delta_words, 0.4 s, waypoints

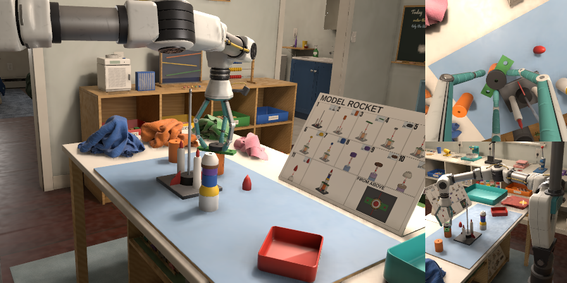R 25 355 1209, 0 100 0, -38 0 -93, 59, tips 0 -36 200, 31 18 199, -31 18 199. Camera 456, 1 27 96, 100 -4 0

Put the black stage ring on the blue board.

R down 1 tipaway 0 close 11t500507500i496498500m504498500
